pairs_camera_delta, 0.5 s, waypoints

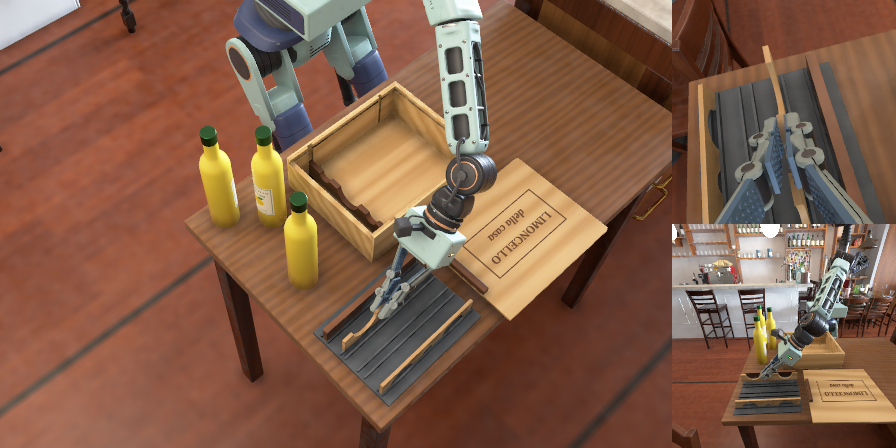R 84 141 1346, -47 79 39, -69 -61 38, 5. Base. Camera 1287, 1 -53 -85

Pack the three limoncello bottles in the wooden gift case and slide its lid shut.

position x=+7 y=-73 z=-42 rotation rx=+0.4 ry=+5.6 rz=+8.8 grip=-5 | base forward=+0 left=+0 turn_left=+0.0
